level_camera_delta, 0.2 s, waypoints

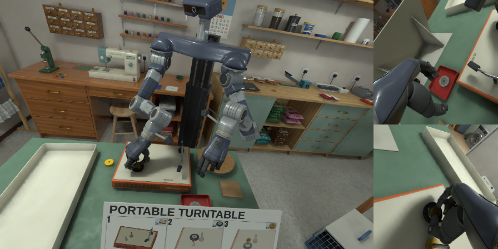R -128 573 484, 0 100 -1, -76 0 -65, 7, tips 17 31 106, 18 63 107, 6 44 64, -10 41 58, -21 40 52. L 144 483 437, 0 100 0, 53 0 85, 60, tips 15 -9 124, 24 -84 125, 6 -85 125, -10 -40 66, -22 -39 60. Base. Camera 634, 8 56 82, 99 -14 0

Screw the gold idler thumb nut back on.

R500500500500534502493t500502499i500498499m500500501r500500500l500500500 L500500500500500500501t500500500i500500500m500500500r500500500l500500499 B500500500
